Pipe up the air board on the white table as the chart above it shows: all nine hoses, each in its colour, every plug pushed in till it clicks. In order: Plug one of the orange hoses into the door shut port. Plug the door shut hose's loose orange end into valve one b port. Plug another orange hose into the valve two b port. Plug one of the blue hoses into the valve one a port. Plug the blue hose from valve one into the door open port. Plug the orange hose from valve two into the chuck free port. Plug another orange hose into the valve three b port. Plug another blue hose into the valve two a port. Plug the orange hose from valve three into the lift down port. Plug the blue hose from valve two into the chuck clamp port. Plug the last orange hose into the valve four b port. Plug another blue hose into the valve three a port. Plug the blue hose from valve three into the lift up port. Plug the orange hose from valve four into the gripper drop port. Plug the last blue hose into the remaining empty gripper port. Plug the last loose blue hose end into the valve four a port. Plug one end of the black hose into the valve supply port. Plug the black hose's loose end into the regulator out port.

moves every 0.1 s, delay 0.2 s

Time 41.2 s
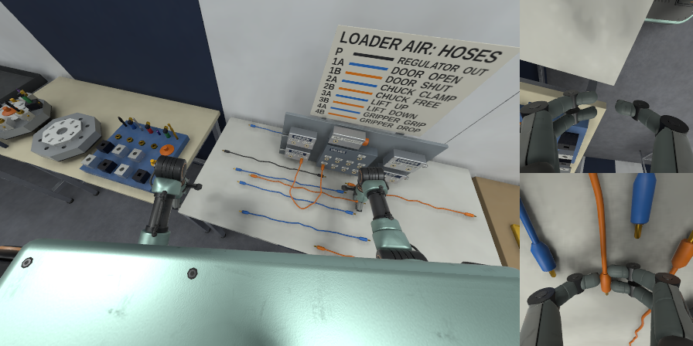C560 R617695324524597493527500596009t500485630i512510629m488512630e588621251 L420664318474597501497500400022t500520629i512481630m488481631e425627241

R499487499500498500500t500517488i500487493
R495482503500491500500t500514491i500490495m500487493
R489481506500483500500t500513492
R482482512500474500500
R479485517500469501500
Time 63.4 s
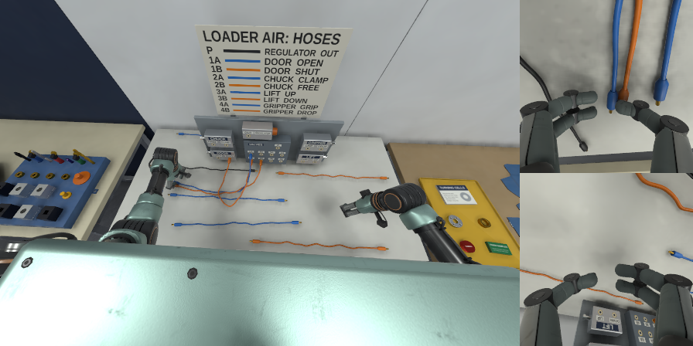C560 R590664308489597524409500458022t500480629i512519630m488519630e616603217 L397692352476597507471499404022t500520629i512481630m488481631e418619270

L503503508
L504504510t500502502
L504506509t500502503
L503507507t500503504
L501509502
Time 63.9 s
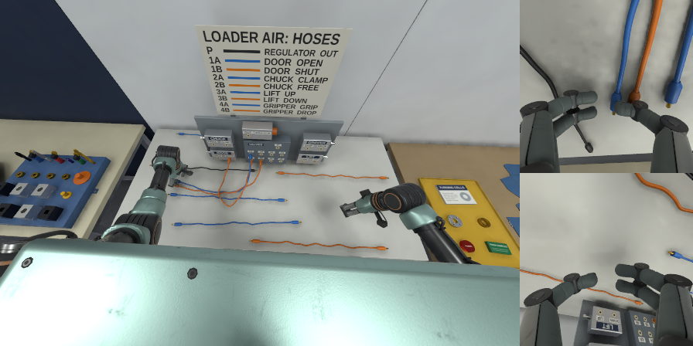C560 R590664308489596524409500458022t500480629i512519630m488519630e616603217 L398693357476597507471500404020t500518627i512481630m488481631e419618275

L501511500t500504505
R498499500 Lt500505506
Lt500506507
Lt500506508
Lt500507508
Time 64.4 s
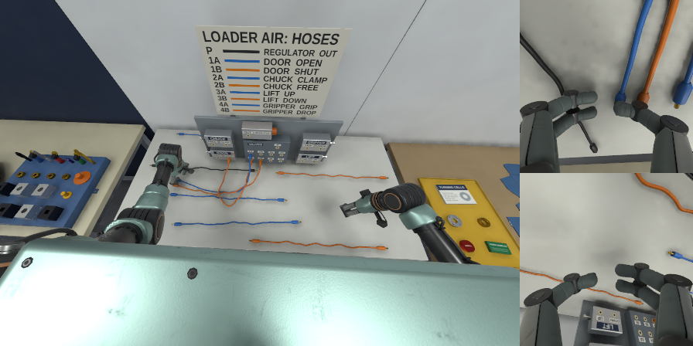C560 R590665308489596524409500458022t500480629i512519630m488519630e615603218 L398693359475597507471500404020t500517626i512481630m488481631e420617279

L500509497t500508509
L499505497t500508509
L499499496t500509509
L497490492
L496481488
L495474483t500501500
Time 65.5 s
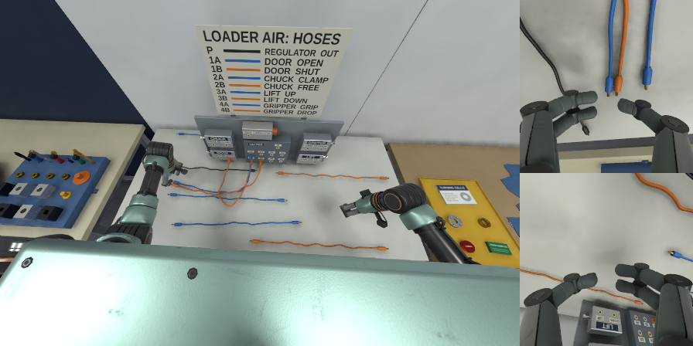C560 R590664308489596524409500458022t500480629i512519630m488519630e616603217 L397681351476597508471500404024t500522632i512481630m488481631e414620267

hold
hold
L501503501
L501508504
L502515506
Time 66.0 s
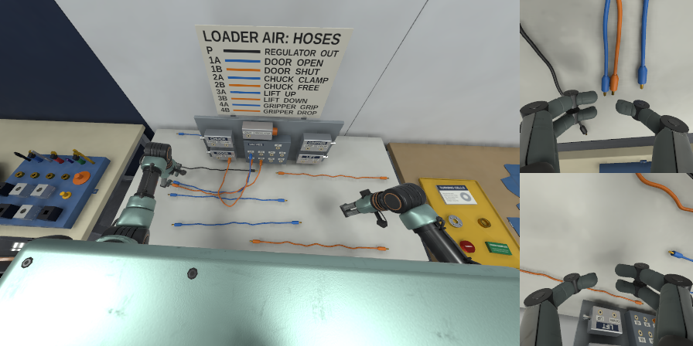C560 R590664308489597524409500458022t500480629i512519630m488519630e616603217 L396681349477597507471500404023t500520630i512481630m488481631e413619265

L501520506
L501521502
L500517500
L500511499
L500506499
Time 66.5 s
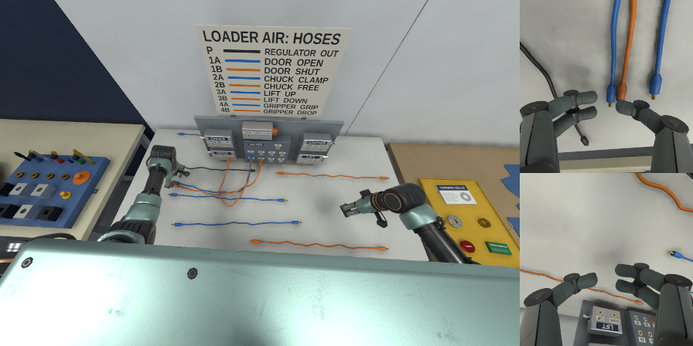C560 R590664308489597524409500458022t500480629i512519630m488519630e616603217 L397689352477597507471500404023t500520630i512481630m488481631e417619269

L501503502
L502503505
L503503508
L503504510
L503506509
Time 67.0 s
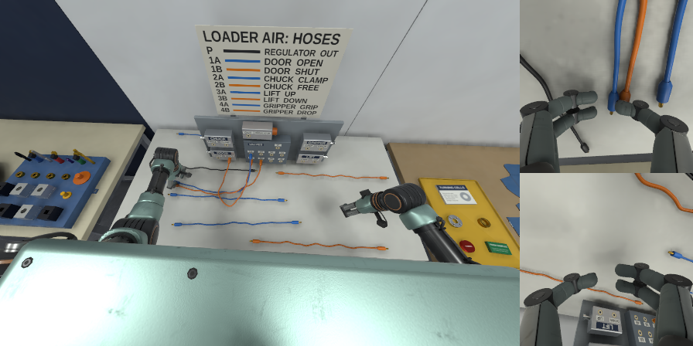C560 R590664308489596524409500458022t500480629i512519630m488519630e616603217 L397692353477597507471500404021t500519628i512481630m488481631e418619272

L503507507t500502503
L501509503
L500510500t500503504
Lt500504505
Lt500506507
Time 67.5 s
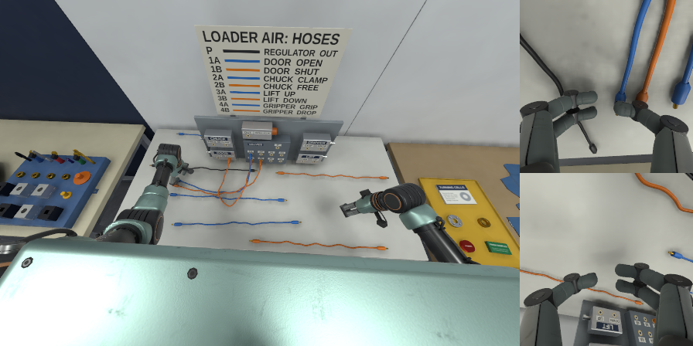C560 R590665308489596524409500458022t500480629i512519630m488519630e615603218 L398693359476597507471500404020t500517626i512481630m488481631e420617278

Lt500508508
Lt500509508
L499508495t500510509
L499503495t500511509
L499497494t500512509
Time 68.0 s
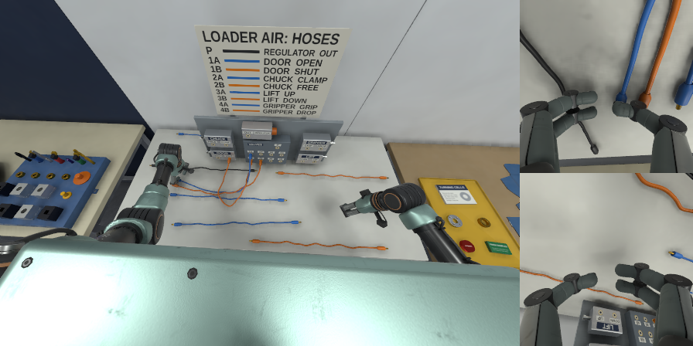C560 R590665308489596524409500458022t500480629i512519630m488519630e615603218 L398693359476597507471500404018t500516626i512481630m488481631e420617278

L497488491t500511508
L496480488
L494473484t500500499
L494472479t500494495
L495481481t500493495
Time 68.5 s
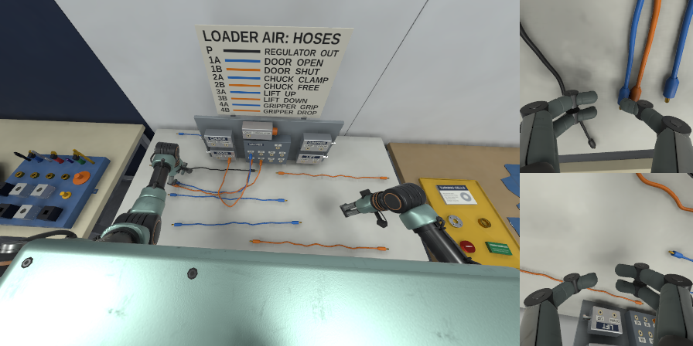C560 R590664308489597524409500458022t500480629i512519630m488519630e616603217 L398688356477597507471500404030t500527635i512481630m488481631e419618273

L497491488t500494496
L498498495t500497498
hold
L500500499
hold
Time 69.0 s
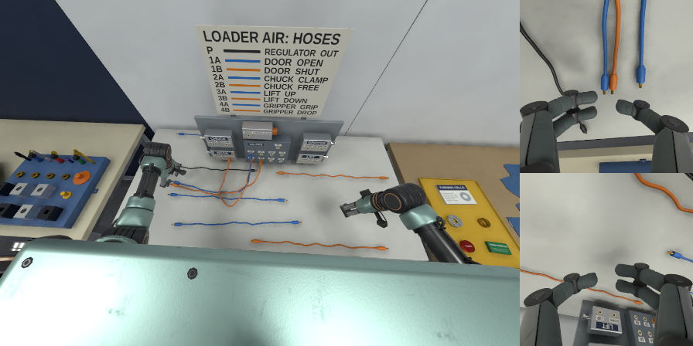C560 R590664308489597524409500458022t500480629i512519630m488519630e616603217 L396680349477597507471500404023t500520630i512481630m488481631e413619266

hold
hold
L501503502
L502509505500500501500
L503517506
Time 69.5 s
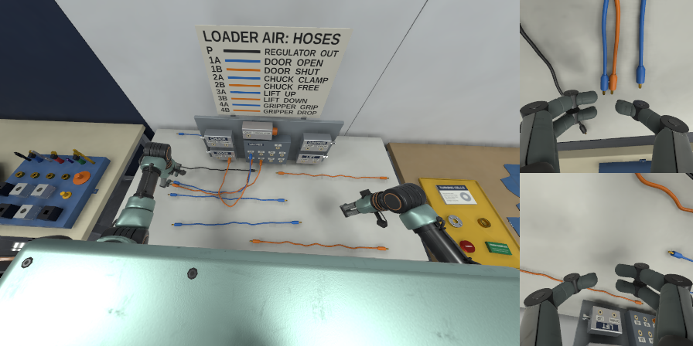C560 R590664308489597524409500458022t500480629i512519630m488519630e616603217 L396680349477597507471500404022t500520629i512481630m488481631e413619265

L502521505
L501521503
L500518501
L500512499
L500507499
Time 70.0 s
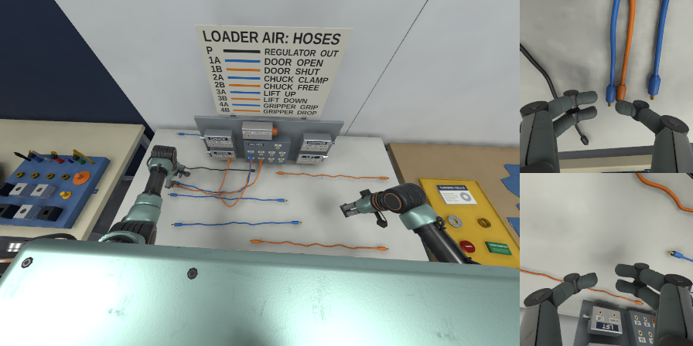C560 R590664308489597524409500458022t500480629i512519630m488519630e616603217 L397689352476597507471500404022t500520629i512481630m488481631e417620269

L501503502
L502503505
L503503508
L503504510t500501502
L503506509t500502503
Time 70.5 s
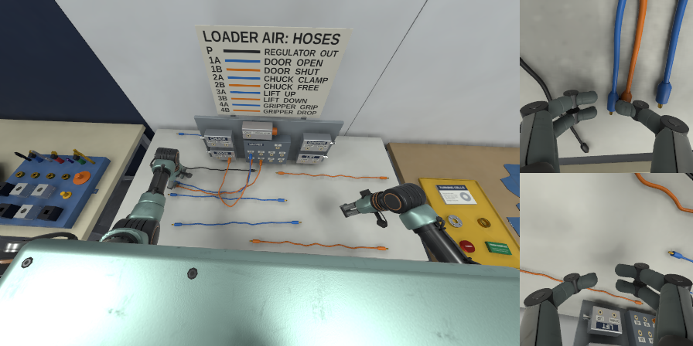C560 R590664308489596524409500458022t500480629i512519630m488519630e616603217 L398693353476597507471500404021t500519628i512481630m488481631e419619272

L502507507t500503504
L501509503
L500510500t500504505
Lt500504506
Lt500505507
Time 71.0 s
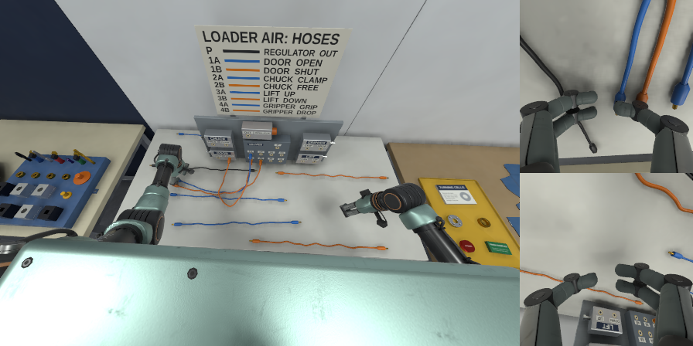C560 R590665308489596524409500458022t500480629i512519630m488519630e615603218 L399693358475597507471500404020t500518626i512481630m488481631e420617278

hold
Lt500506507
L499510497t500506508
L499505497
L499499496t500506508
L497490494
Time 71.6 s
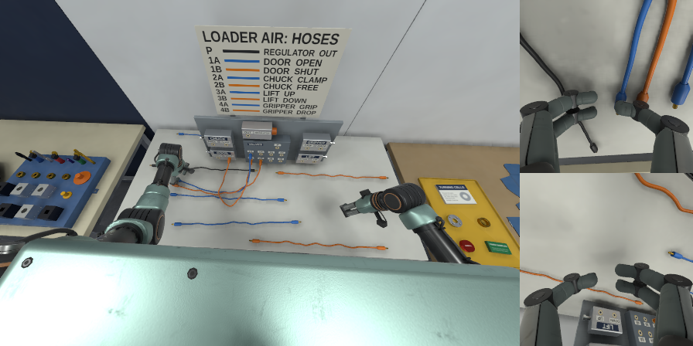C560 R590665308489596524409500458022t500480629i512519630m488519630e615603218 L399692359475597507471499404021t500519628i512481630m488481631e421617278

L496481489
L495474484501500499500t500501500
L494474479t500497496
L495482483t500496495
L496491489
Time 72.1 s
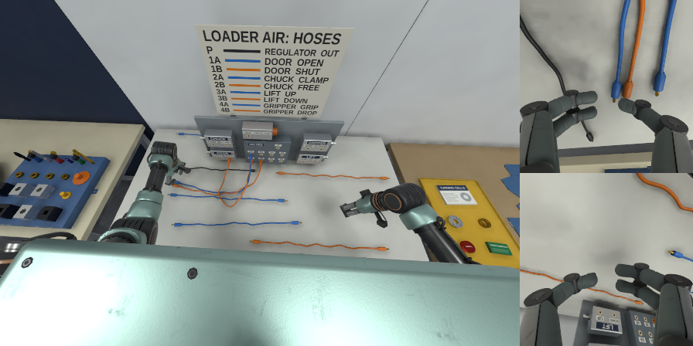C560 R590664308489597524409500458022t500480629i512519630m488519630e616603217 L398684353477597507471500404026t500524635i512481630m488481631e417619271

L498498495t500498498
Lt500499499
hold
L500499499
L500499499
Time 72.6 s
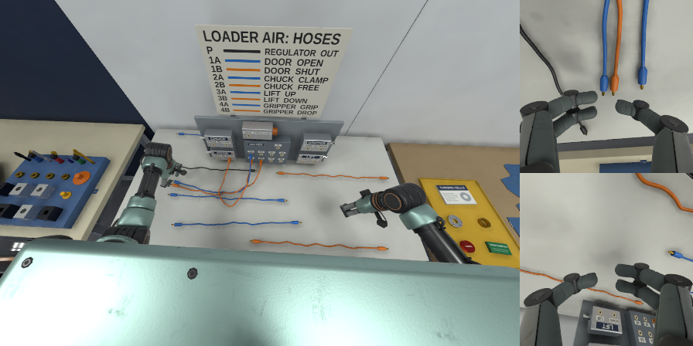C560 R590664308489597524409500458022t500480629i512519630m488519630e616603217 L397681349477597507471500404022t500520630i512481630m488481631e413620265

L501503502
L502508505500501500500
L503515506
L503520506
L502521503
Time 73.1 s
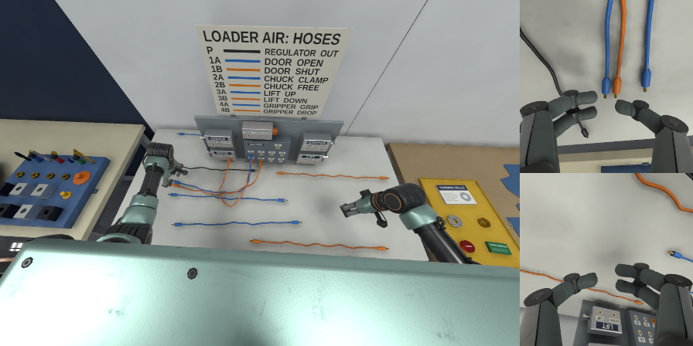C560 R590664308489597524409500458022t500480629i512519630m488519630e616603217 L397683351477597507470500405022t500520630i512481630m488481631e415620267

L500517501
L499511499
L500507499
L501503502
L502502505
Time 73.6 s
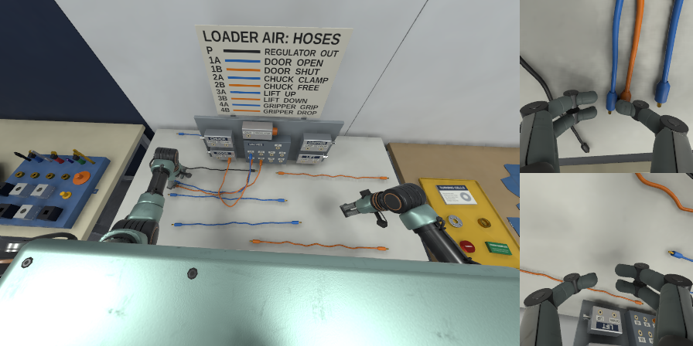C560 R590664308489597524409500458022t500480629i512519630m488519630e616603217 L398692352477597507470500405022t500520630i512481630m488481631e418620270

L503503508
L504503510500501500500
L503504509t500501501
L502505507
L501506503
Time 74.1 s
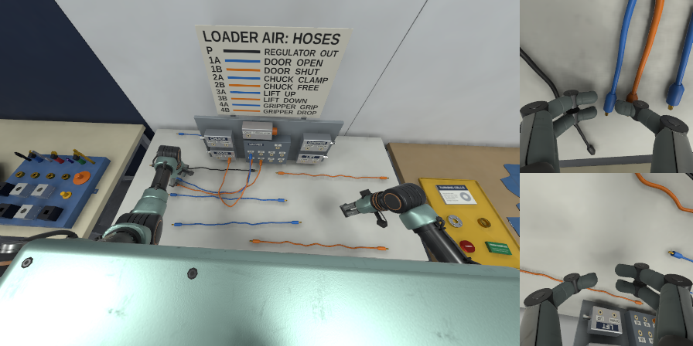C560 R590664308489597524409500458022t500480629i512519630m488519630e616603217 L399693357476597507469500405021t500519629i512481630m488481631e420618275

L500507500t500501501
Lt500501501
hold
hold
L501507497501504499500
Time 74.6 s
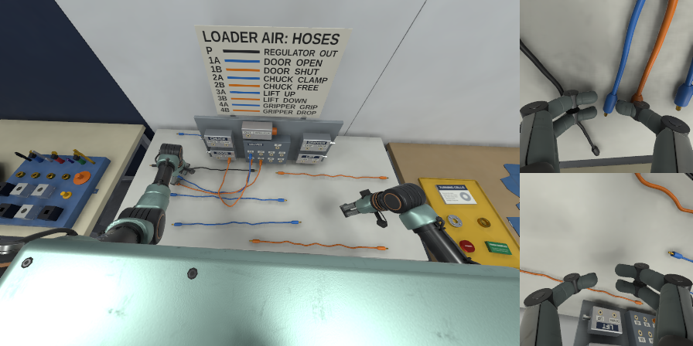C560 R590665308489596524409500458022t500480629i512519630m488519630e615603217 L399694359476597507469499405022t500520629i512481630m488481631e421617279

L502506496501508499500
L502506496501508499500
L501506496501507499500
L501506496
Lt500500502
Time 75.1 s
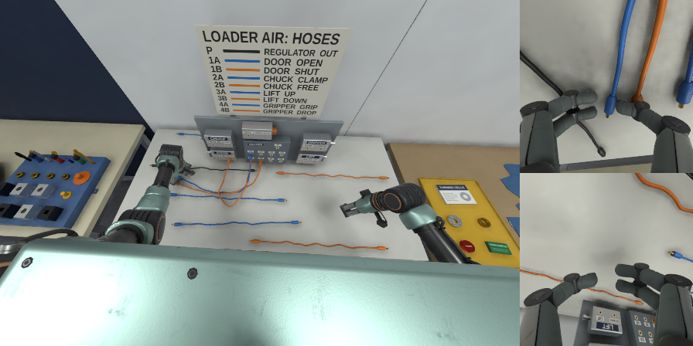C560 R590664308489596524409500458022t500480629i512519630m488519630e615603217 L400694359477597508460499408023t500521629i512481630m488481631e421618277

hold
Lt500500502
hold
L500505498t500500501
L500504500
L501503501502502499500
L502503502502503499500t500499501
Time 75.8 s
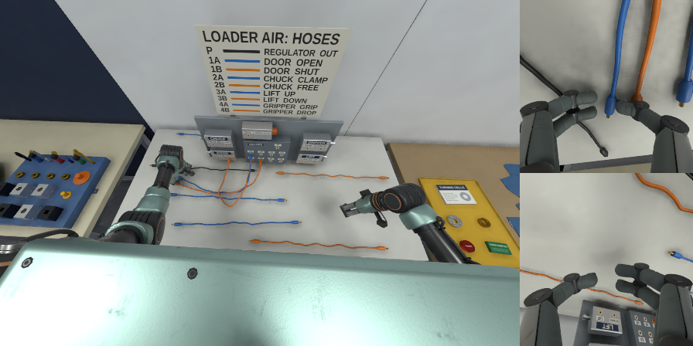C560 R590664308489596524409500458022t500480629i512519630m488519630e615603217 L401694358477597509458498409022t500520630i512481630m488481631e421618276

L502503503501505499500
L502504503501505499500t500499500
L501505502501505499500
L500505501501504500500
L500505500
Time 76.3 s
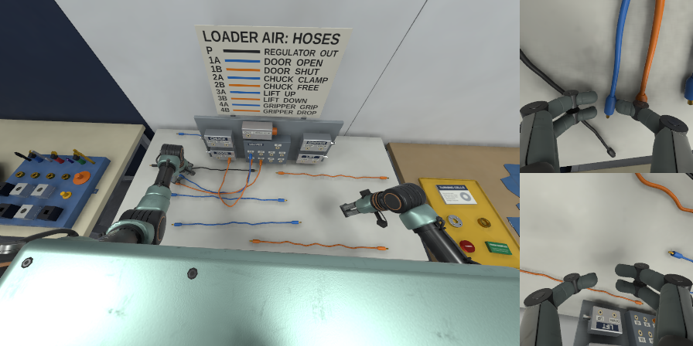C560 R590664308489596524409500458022t500480629i512519630m488519630e616603217 L402694360478597511453499412022t500520630i512481630m488481631e422618277

L499505498
L499502498
L499502498
Li500499502
Lt500500499
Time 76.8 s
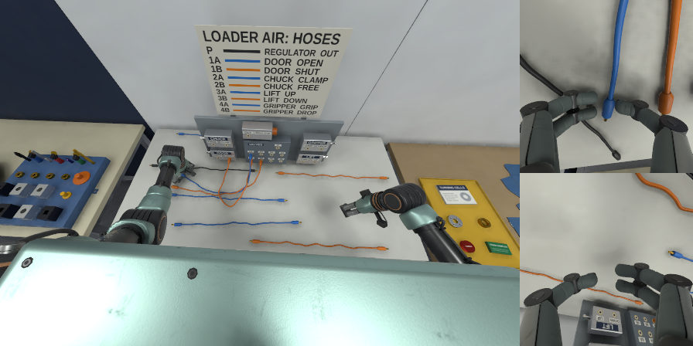C560 R590664308489596524409500458022t500480629i512519630m488519630e616603217 L402695361479597513450500414021t500520630i512482629m488481631e422618277

hold
Lt500495500i500503502m500505500
Lt500495500
Li500503502m500505500
Lt500497500i500504501m500505500
